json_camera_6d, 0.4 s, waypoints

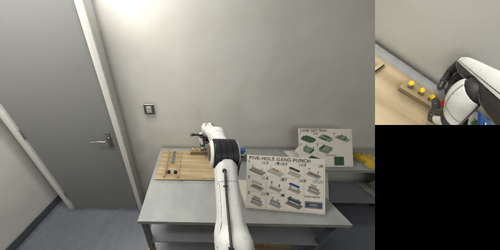R 123 195 1088, 0 89 46, 1 -46 89, 12, tips 24 43 155, 25 90 157, 9 61 106, -14 57 94, -30 56 84. Base. Camera 756, 0 -89 -46
{"arm": {"position": [0.123, 0.195, 1.088], "rotation": [-1.000, -0.005, 0.014, 0.014, -0.462, 0.887], "gripper": 0.012, "thumb": [0.024, 0.043, 0.155], "index": [0.025, 0.090, 0.157], "middle": [0.009, 0.061, 0.106], "ring": [-0.014, 0.057, 0.094], "little": [-0.030, 0.056, 0.084]}, "base": [0.000, 0.000, 0.000]}

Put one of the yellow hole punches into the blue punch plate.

{"arm": {"position": [0.124, 0.221, 1.103], "rotation": [-1.000, -0.005, 0.014, 0.015, -0.462, 0.887], "gripper": 0.012, "thumb": [0.025, 0.043, 0.155], "index": [0.025, 0.090, 0.157], "middle": [0.009, 0.062, 0.106], "ring": [-0.014, 0.057, 0.094], "little": [-0.030, 0.055, 0.085]}, "base": [0.000, 0.000, 0.000]}
